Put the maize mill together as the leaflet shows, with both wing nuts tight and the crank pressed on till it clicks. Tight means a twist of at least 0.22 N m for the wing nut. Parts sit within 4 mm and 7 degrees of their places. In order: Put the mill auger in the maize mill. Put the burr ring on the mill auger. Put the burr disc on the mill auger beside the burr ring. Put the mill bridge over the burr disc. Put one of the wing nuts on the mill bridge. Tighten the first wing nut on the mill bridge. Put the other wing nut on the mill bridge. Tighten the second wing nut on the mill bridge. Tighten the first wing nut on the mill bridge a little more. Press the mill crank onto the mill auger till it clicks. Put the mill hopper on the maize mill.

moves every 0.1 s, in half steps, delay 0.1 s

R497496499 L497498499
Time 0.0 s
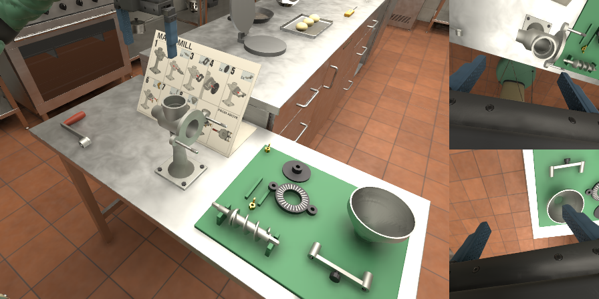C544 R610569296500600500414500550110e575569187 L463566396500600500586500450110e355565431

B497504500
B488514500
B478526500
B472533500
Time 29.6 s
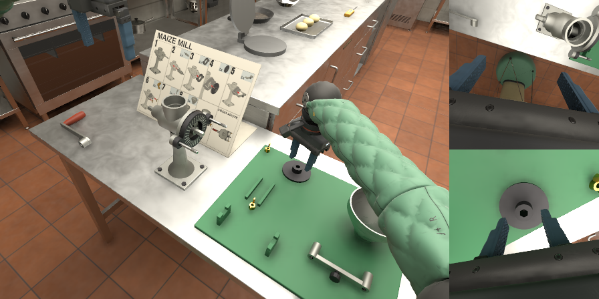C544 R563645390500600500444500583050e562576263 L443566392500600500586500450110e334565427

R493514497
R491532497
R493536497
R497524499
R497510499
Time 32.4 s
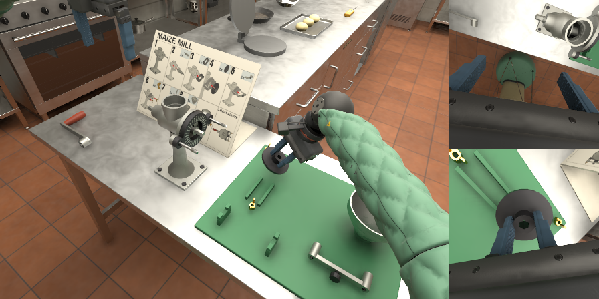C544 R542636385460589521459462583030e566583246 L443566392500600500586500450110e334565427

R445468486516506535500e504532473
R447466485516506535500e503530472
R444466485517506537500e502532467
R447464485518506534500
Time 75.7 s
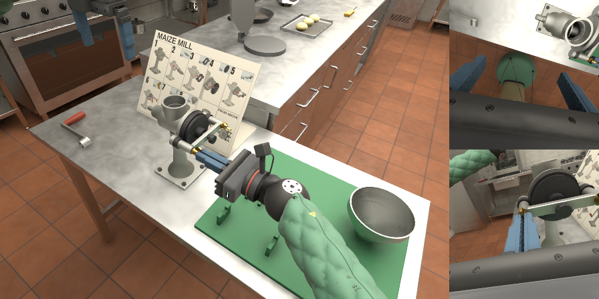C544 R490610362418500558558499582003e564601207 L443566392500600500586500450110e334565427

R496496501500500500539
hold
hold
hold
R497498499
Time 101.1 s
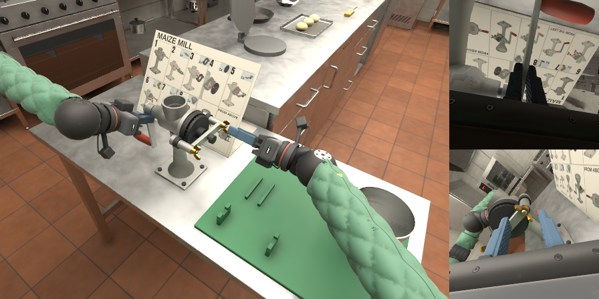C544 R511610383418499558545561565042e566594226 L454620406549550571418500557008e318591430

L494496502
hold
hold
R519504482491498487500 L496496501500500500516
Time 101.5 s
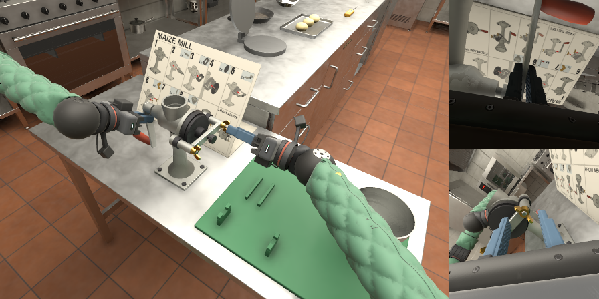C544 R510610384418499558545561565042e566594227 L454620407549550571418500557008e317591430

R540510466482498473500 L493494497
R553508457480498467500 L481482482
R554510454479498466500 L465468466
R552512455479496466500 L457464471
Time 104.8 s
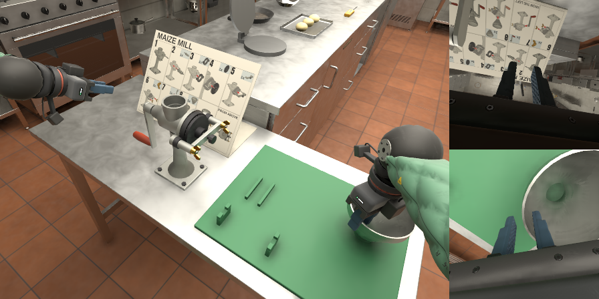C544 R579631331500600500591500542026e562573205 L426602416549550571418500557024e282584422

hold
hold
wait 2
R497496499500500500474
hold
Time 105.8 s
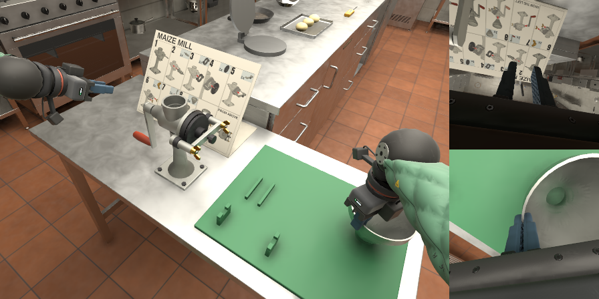C544 R579632331501600500591499542002e562574205 L426602416549550571418500557024e282584422

R488434503501496502500
R474428508500492500500
R455428518501484497500
R434432527501476497500
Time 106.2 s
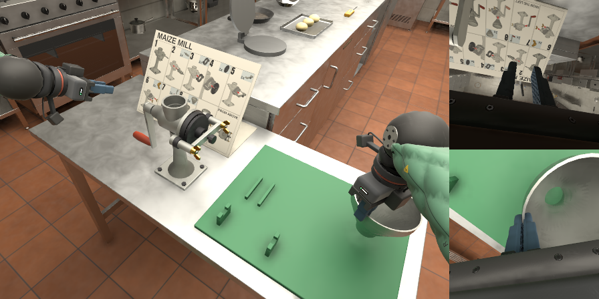C544 R577622332499600500590500544002e561572206 L426602416549550571418500557024e282584422

R421434534502470499500e499460542
R417438534500468500500e498458544
R414436534500468500500e498458547
R412436535502468499500e497458553
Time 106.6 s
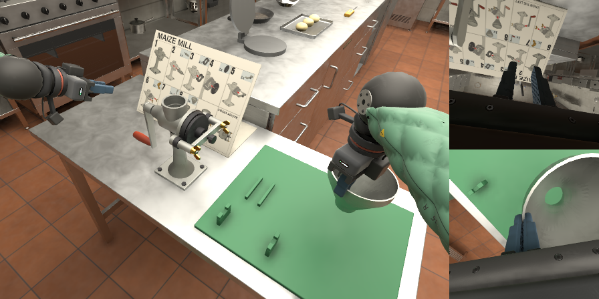C544 R562610338500600500579500561002e561565211 L426602416549550571418500557024e282584422

R415436535502470499500e495458554
R415438535502470499500e494458555
R415436535499470498500e491454559
R414434534501468497500e490454560
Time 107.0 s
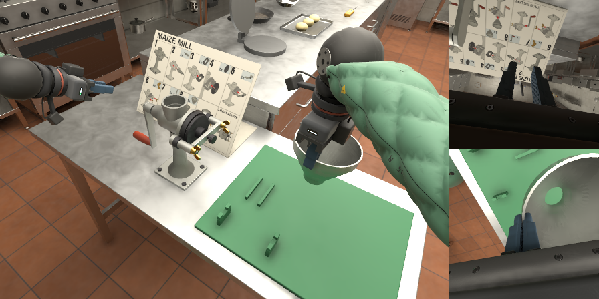C544 R545597345500600500563500577002e560556220 L426602416549550571418500557024e282584422

R412434535502468499500e488454561
R417436534502470499500e485456561
R415438535500470500500e484456566
R411440536500468500500e482458567
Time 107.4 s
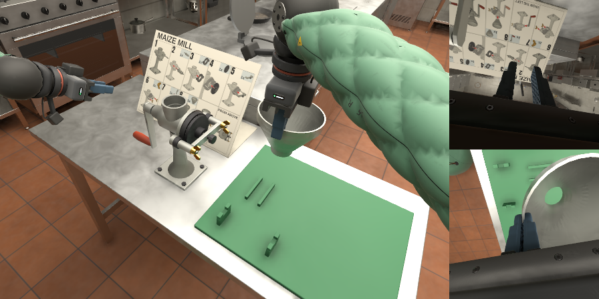C544 R528585353500600500544500590002e557547231 L426602416549550571418500557024e282584422

R411446536502468499500e481460568
R409452537502466499500e478460571
R407458538502466499500e475462574
R406464539500464500500e475466577
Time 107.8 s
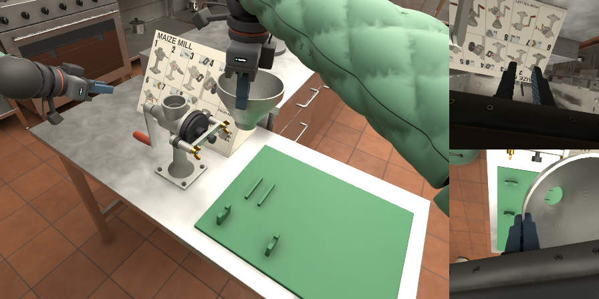C544 R509574360500600500521500598002e553538243 L426602416549550571418500557024e282584422

R404470540500464500500e473470581
R401474540503464501500e471474582
R406480536503466501500e470480578
R422488531503472501500e474486568
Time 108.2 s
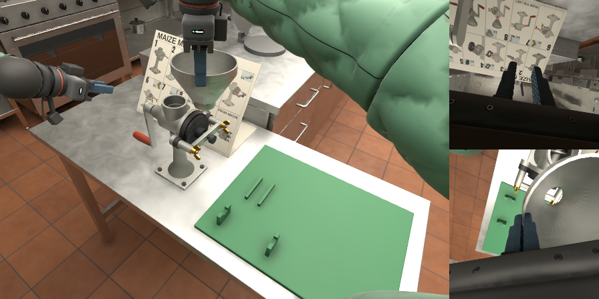C544 R490569369500600499495501600002e547530258 L426602416549550571418500557024e282584422

R442500522502480499500e481494554 L499496496
R472510509502490499500e494504531
R496512498e504512514
R504504495501500502500e506510508
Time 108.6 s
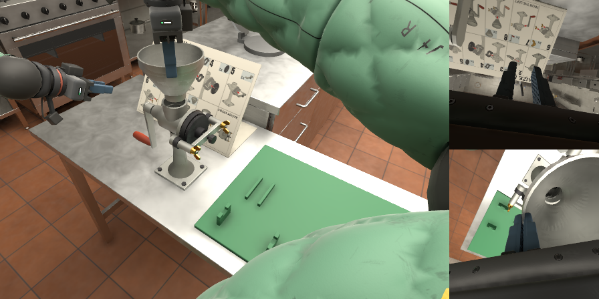C544 R477569374501600500480501598002e543528267 L425602416549550571418500557024e282584422

Re503506508
R499496498503500501500
R499496498
hold
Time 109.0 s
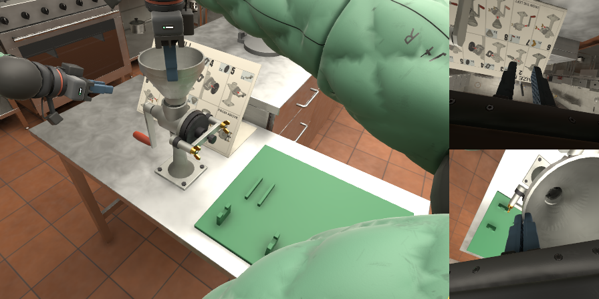C544 R478570374501600499480501598002e544528267 L426602416549550571418500557024e282584422

hold
hold
R502496496
hold
R502496496
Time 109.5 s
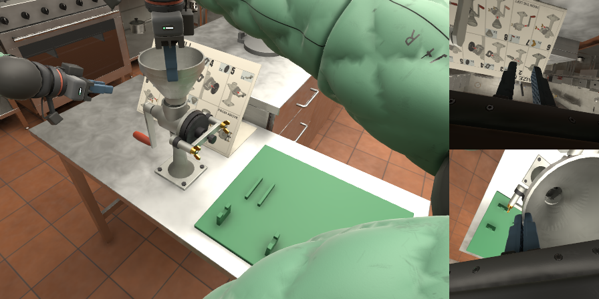C544 R478570374501600500480500598002e544528267 L426602416549550571418500557024e282584422

hold
hold
R498502501508494502500
R498510501512488504500
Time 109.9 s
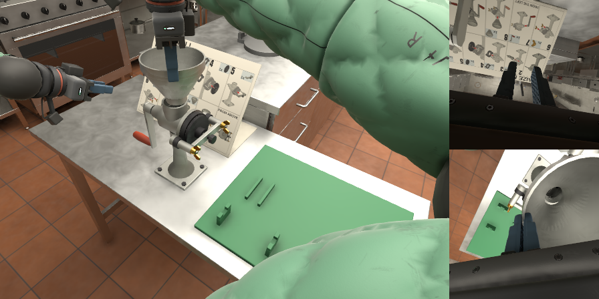C544 R478570374501600500479500598002e544529267 L426602416549550571418500557024e282584422

R500514500509490503500
R499516498
R499518498
R499520498
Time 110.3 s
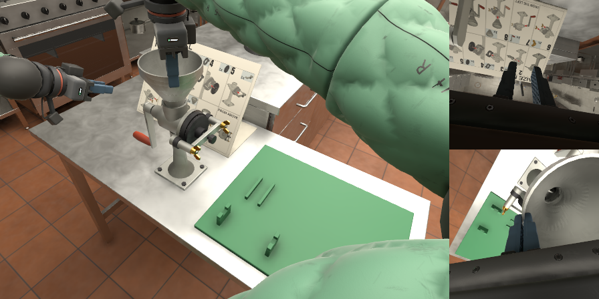C544 R478574374499600505474495596002e546532266 L426602416549550571418500557024e282584422

R499516498
R499512496e499506510
R499504496
hold
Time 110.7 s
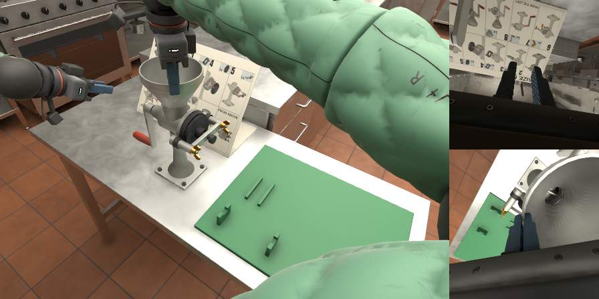C544 R478578374499600505474495596002e547533266 L426602416549550571418500557024e282584422

hold
hold
R499500498499500498522
hold
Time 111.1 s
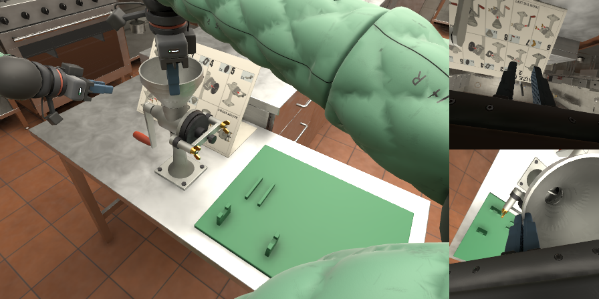C544 R478578374499600505474494596001e547533265 L426602416549550571418500557024e282584422

R499500498500500500500
hold
R502480496
R502452496
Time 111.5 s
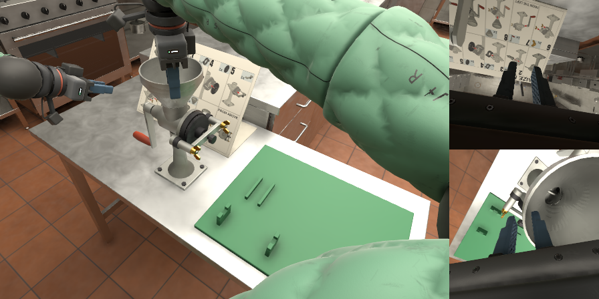C544 R478578374499600505474495596023e547533266 L426602416549550571418500557024e282584422

R511438488
R526446478e501494480
R544460468e510504464
R554470459e517514457
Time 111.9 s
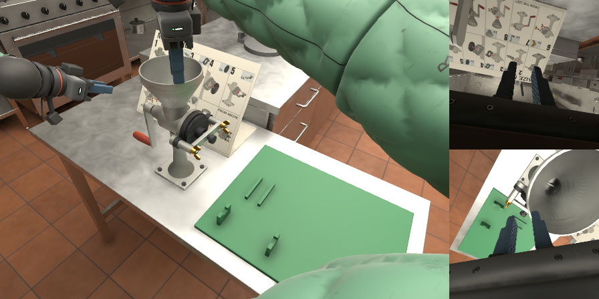C544 R482568372499600505474495596023e546531263 L425602416549550571418500557024e282584422

R559476455e520520455
R563478453e521522452
R563478453e518522452
R559478455e516520456
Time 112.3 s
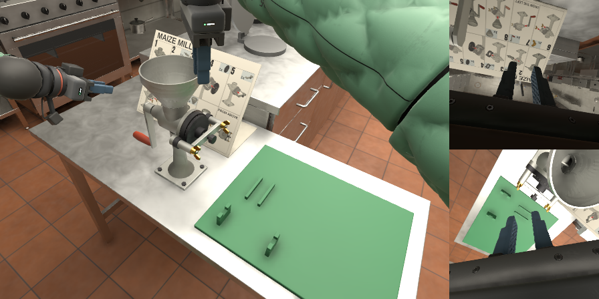C544 R494563363499600505474495596023e550534251 L426602416549550571418500557024e282584422

R551480461e513518465
R536484471
R522490483
R507494493
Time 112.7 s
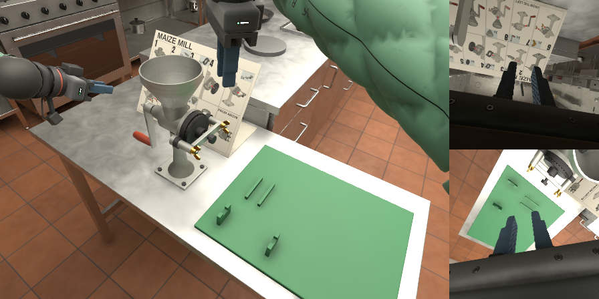C544 R504560356499600505474495596023e553537241 L426602416549550571418500557024e282584422

hold
hold
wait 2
R494496499
hold
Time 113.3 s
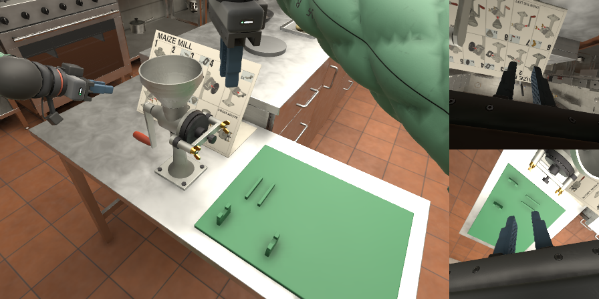C544 R505560355499600505474495596023e553538240 L426602416549550571418500557024e282584422

hold
hold
hold
hold
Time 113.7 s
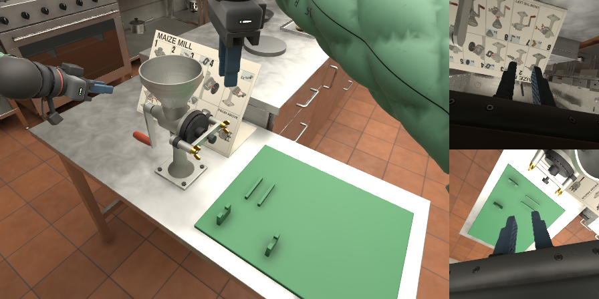C544 R504560356499600505474495596023e553537241 L426602416549550571418500557024e282584422

hold
hold
hold
hold
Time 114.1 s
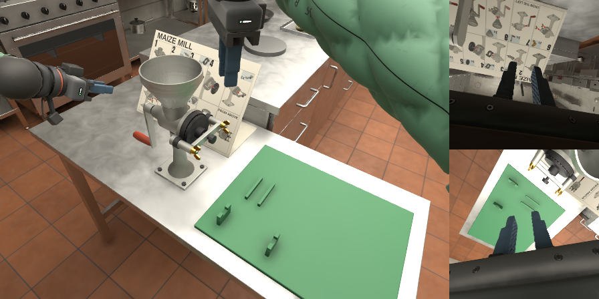C544 R504560356499600505474495596023e553537241 L426602416549550571418500557024e282584422

hold
